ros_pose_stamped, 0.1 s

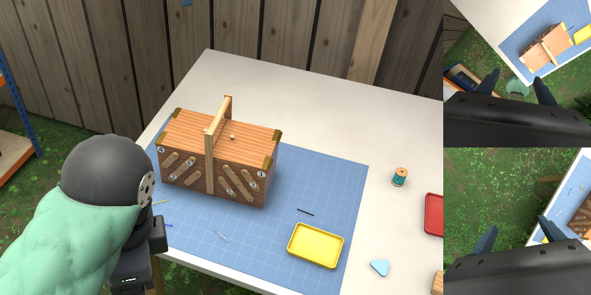R 662 -290 333, 2 3 -100, 6 100 3, 86. L 844 278 435, -1 -2 -100, 4 -100 2, 71. Camera 690 -604 880, 18 68 -71, 97 -26 0
right_pose: {position: {x: 0.6624, y: -0.2901, z: 0.3332}, orientation: {x: 0.030, y: 0.999, z: 0.013, w: 0.007}}
right_gripper: {position: 0.0865}
left_pose: {position: {x: 0.8435, y: 0.2780, z: 0.4348}, orientation: {x: 1.000, y: 0.022, z: -0.007, w: 0.008}}
left_gripper: {position: 0.0714}

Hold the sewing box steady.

right_pose: {position: {x: 0.6665, y: -0.2871, z: 0.3285}, orientation: {x: 0.099, y: 0.994, z: 0.041, w: 0.019}}
right_gripper: {position: 0.0465}
left_pose: {position: {x: 0.8472, y: 0.2700, z: 0.4254}, orientation: {x: 0.997, y: 0.074, z: -0.021, w: 0.027}}
left_gripper: {position: 0.0504}
